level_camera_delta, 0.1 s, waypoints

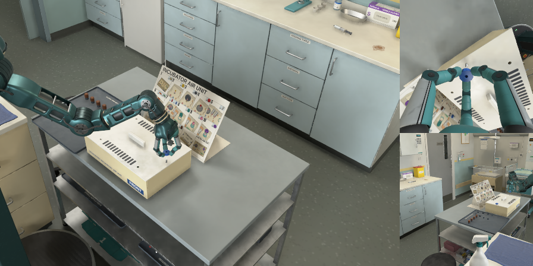R -86 1137 1224, 1 100 -3, -96 2 27, 21, tips 0 -19 151, 16 9 152, -16 9 152. Base. Camera 1308, 3 65 76, 100 -4 0

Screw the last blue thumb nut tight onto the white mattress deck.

R500511500500499499486t500520489i474486483m526486483 B500500500
